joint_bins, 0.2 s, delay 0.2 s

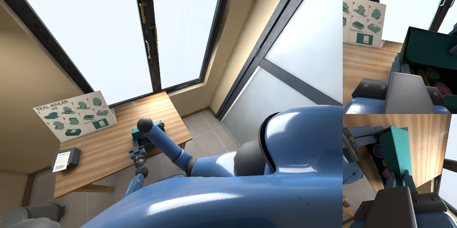R joints -36 9 110 -13 -99 -61, 482 21 178, 40 2 -92, 92 5 40, 26. L joints -32 -20 91 -108 -39 116, 469 128 103, 99 8 -7, 8 -100 0, 6. Torso joints 687. Base. Camera 97 -22 862, 55 -17 -82, -30 -95 0

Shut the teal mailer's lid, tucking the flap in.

128 127 129 127 132 128 65 128 128 128 128 128 128 71 128 128 128 128
